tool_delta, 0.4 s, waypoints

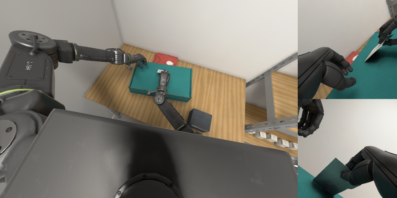R 95 544 432, 17 46 87, 9 -89 45, 0, tips 14 36 103, 17 44 105, 4 44 104, -10 40 101, -23 41 91. L -35 530 483, 36 93 5, -69 30 -66, 13, tips 13 -26 105, 18 -52 106, 3 -52 105, -11 -53 102, -23 -55 91. Base. Camera 1491, 0 91 40, 100 0 0

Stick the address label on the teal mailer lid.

R500488497t504517492i500485493m500494497r500500500l500500500 L500500500500500500499t500500500i500499499m500499501r500499500l500499500 B500500500
